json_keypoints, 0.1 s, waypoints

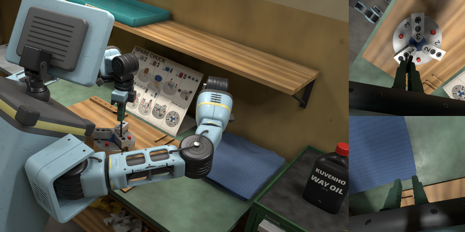R 600 -321 163, 0 -1 -100, -100 -1 0, 22. L 425 -49 192, -2 2 -100, 88 47 0, 6. Base. Camera -377 -901 893, 69 52 -50, 65 -75 11
{"right": {"points": [600.8, -320.7, 282.6, 621.4, -321.2, 162.5, 579.5, -321.4, 162.6]}, "left": {"points": [427.3, -51.7, 311.5, 436.6, -42.9, 191.5, 414.0, -54.9, 191.6]}, "base": [0.0, 0.0, 0.000]}

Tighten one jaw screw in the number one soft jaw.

{"right": {"points": [600.1, -322.0, 281.7, 620.9, -321.8, 161.7, 579.1, -322.0, 161.7]}, "left": {"points": [427.5, -51.6, 311.4, 424.6, -41.4, 191.4, 421.7, -61.2, 191.5]}, "base": [-0.1, 0.2, 0.000]}
